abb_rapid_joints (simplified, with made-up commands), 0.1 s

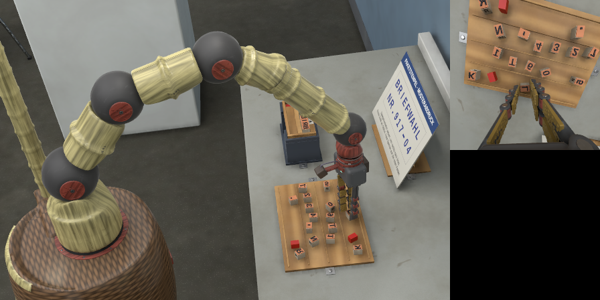R joints 10 41 28 71 0 40 -4, 695 -118 37, 0 0 -100, 11 99 0, 26. Torso joints 278. Camera 6 -1232 1385, 24 73 -64, 90 -41 -13
MoveAbsJ [10.2,41.3,28.2,70.5,0.3,39.6,-4.2], v10, fine, tool0;
g_MoveTo 26.1;
Set_torso [278.5];

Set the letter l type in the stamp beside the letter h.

g_MoveTo 15.2;
